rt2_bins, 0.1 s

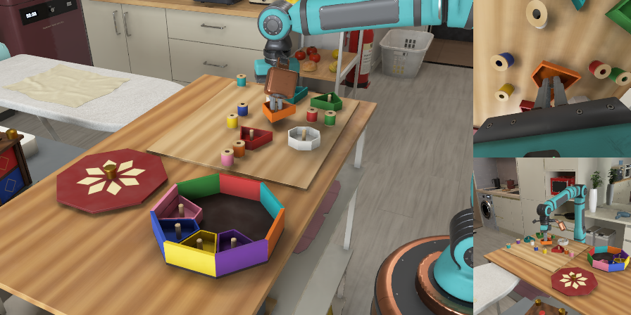R 630 22 61, 0 0 -100, -89 -45 0, 9. Base. Camera 288 1107 579, 34 -79 -52, -93 -38 -2

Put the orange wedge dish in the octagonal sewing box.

0 125 137 138 128 128 130 255 128 128 128
